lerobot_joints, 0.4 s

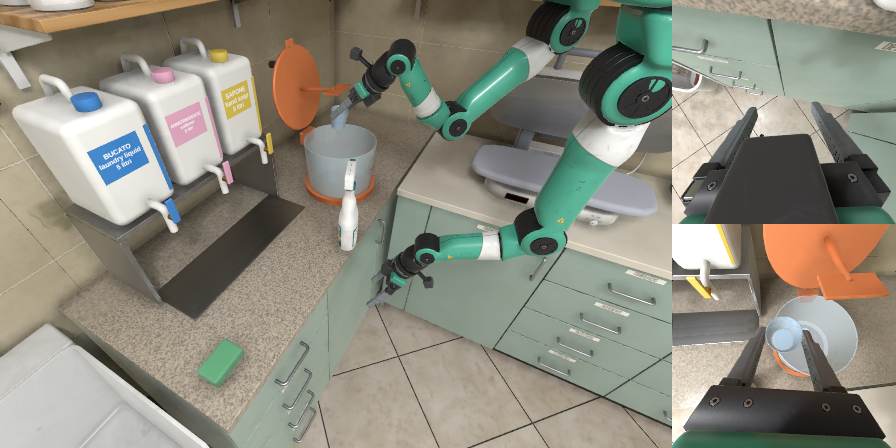R joints -25 38 104 146 107 28, 504 -112 1229, 64 -30 -71, -42 -91 0, 51. L joints 0 -6 78 0 -43 0, 329 200 828, 48 0 -88, 0 -100 0, 80. Torso joints 456. Base. Camera 311 776 1618, 17 -72 -68, -97 -23 1
{"right_j1.pos": -24.6, "right_j2.pos": 38.5, "right_j3.pos": 104.2, "right_j4.pos": 146.0, "right_j5.pos": 106.7, "right_j6.pos": 28.5, "right_grip.pos": 64, "left_j1.pos": 0.0, "left_j2.pos": -6.3, "left_j3.pos": 78.0, "left_j4.pos": 0.0, "left_j5.pos": -43.1, "left_j6.pos": 0.0, "left_grip.pos": 100, "t1.pos": 455.9, "forward.pos": 0.0, "left.pos": 0.0, "turn_left.pos": 0.0}

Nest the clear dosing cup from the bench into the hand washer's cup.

{"right_j1.pos": -16.4, "right_j2.pos": 29.5, "right_j3.pos": 102.4, "right_j4.pos": 152.5, "right_j5.pos": 98.2, "right_j6.pos": 31.4, "right_grip.pos": 61, "left_j1.pos": 0.0, "left_j2.pos": -6.4, "left_j3.pos": 78.1, "left_j4.pos": 0.0, "left_j5.pos": -43.1, "left_j6.pos": 0.0, "left_grip.pos": 100, "t1.pos": 455.8, "forward.pos": 0.0, "left.pos": 0.0, "turn_left.pos": 0.0}
